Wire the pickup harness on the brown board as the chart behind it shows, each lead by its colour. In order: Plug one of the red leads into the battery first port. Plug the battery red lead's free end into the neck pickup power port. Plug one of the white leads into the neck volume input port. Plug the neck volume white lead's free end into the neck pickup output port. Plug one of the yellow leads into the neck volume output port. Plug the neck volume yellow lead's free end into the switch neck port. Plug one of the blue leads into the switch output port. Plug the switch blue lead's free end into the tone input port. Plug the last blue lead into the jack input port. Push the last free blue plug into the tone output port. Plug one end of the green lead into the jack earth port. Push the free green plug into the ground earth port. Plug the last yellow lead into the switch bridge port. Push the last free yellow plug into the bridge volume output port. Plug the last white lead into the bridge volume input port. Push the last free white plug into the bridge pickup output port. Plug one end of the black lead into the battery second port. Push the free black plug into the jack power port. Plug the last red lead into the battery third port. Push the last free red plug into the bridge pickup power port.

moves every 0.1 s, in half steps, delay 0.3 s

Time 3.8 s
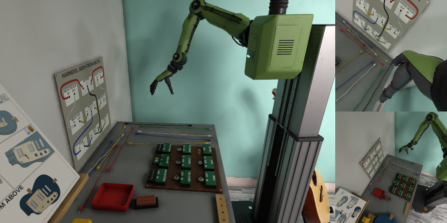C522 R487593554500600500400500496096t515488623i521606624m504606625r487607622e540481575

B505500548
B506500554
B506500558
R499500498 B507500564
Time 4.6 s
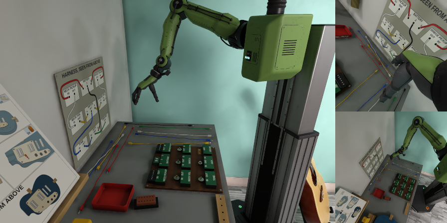C522 R466593514500600500405500469096t515488623i521606624m504606625r487607622e511481549

B508501580
B509501582
B509501582
B509501582
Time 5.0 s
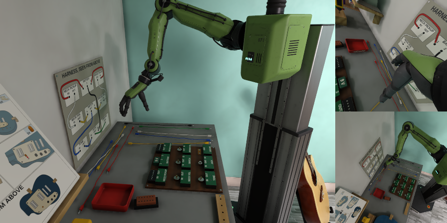C522 R458593478500600500415500448096t515488623i521606624m504606625r487607622e493480523

R501500499 B509501582
B508501581
B508501578
B508501576
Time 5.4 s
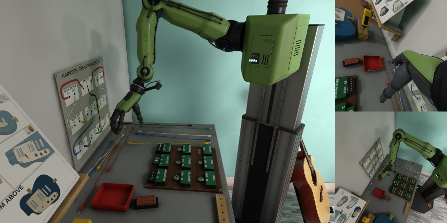C522 R458593438500600500431500428096t515488623i521606624m504606625r487607622e482480490

B508501572
B507501569
B507501564
R501498502 B506501559
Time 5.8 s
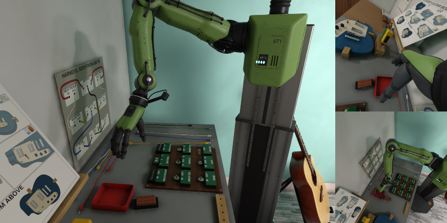C522 R468593401500600500450500413096t515488623i521606624m504606625r487607622e479480457

B505500554
B505500549
B505500543
B504500536
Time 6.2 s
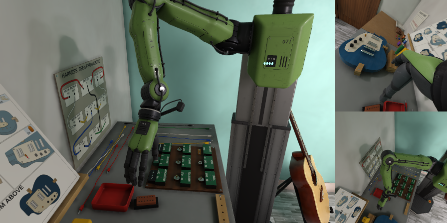C522 R483593373500600500468500405096t515488623i521606624m504606625r487607622e482480430

R498500502 B503500529
B502500522
B501500515
B500500507
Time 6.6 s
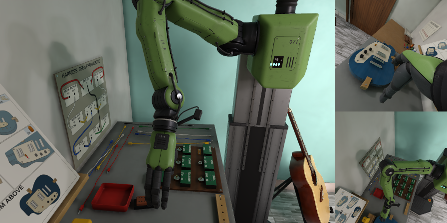C522 R496593356500600500481500402096t515488623i521606624m504606625r487607622e488480412

hold
hold
hold
Ri499500500m500491500r500498500
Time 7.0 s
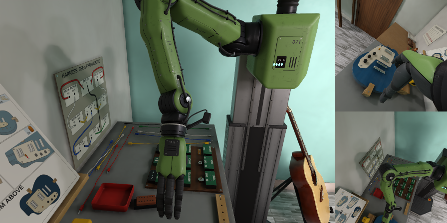C522 R501593351500600500486500401096t515488623i521606624m504606625r487607622e490481407

Ri497500500m500470494r500475500
Ri495500500m501448474r501445484
Ri495500500m502450454r502442458
Rm502472458r502464447
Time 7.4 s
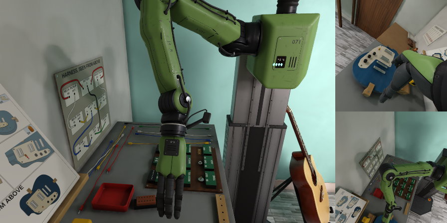C522 R501593351500600500486500401096t515488623i521606624m504604625r487606622e490481407

Rr501490466
Rr501499486
Rm500499498r501500495
R502500500
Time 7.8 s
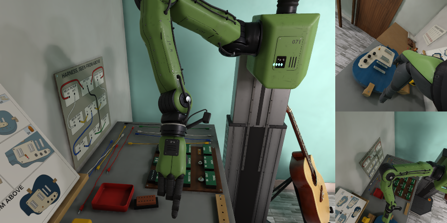C522 R501593351500600500486500401072t515488623i515605624m506545582r489541582e490481407

R500500500t500502500i500496501
R483512513498504502500t500510501i500484501
R460526531496510502500t500513501i500483497
R441538548496516504500t500513499i500487493
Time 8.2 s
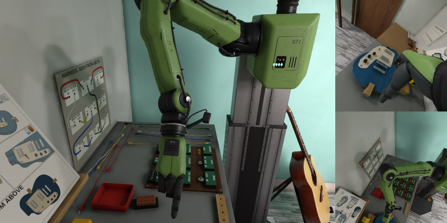C522 R501593351500600500486500401072t515488623i515605624m506544574r490541566e490481407

R430544559494520506500t500512492i501488483
R428544563497522508500t500514484i501489486
R430542563497522510500t500510485i501490492
R432540564499522512500t501511490i501490498
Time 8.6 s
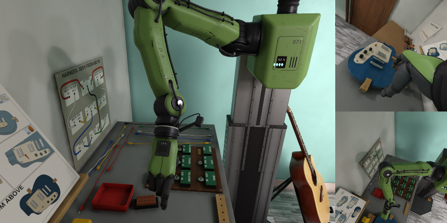C522 R494598357498600498479498402049t515501624i515586621m506543574r490541566e483487415

R432538568501522514500t501511496i501489500
R432538570503522516500t502510499i501495500
R434536572503524516500t501506500i500499500
R437532574505524516500t500503498i501494497m500500498r500500499
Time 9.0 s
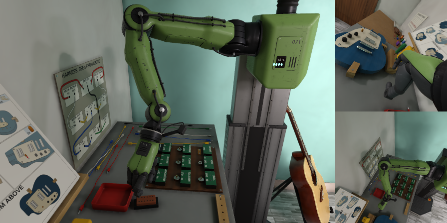C522 R475609373489599497461493408023t516518607i517570608m506543574r490541566e472503437

R439530576505526516500t499498500i500498500m500501500r500499500
R441528578507526516500t500501500m500500501
R443526580509524517500t501503501m500500501
R443526582511524517500t501507498i501493497m500500499r500500499
